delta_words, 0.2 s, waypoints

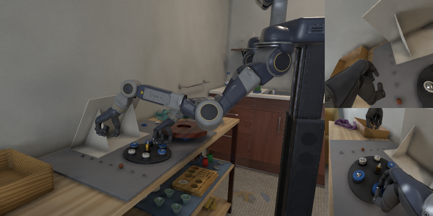R 4 414 1093, 4 94 -35, -99 -1 -15, 2, tips 19 34 103, 19 58 104, 6 43 68, -10 40 61, -21 40 55. L -218 317 920, 2 100 -1, 98 -2 -20, 9, tips 18 -30 106, 18 -64 108, 6 -43 74, -10 -41 66, -22 -39 59. Base. Camera 455, 0 20 98, 100 -1 0

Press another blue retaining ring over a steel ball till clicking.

R right 1 up 15 away 1 tipright 1 open 1t500500501i500502500m500500501r500500501l500500501 L left 1 down 1 close 1t500500500i499501499m500500500r500500500l500500500 B500500500
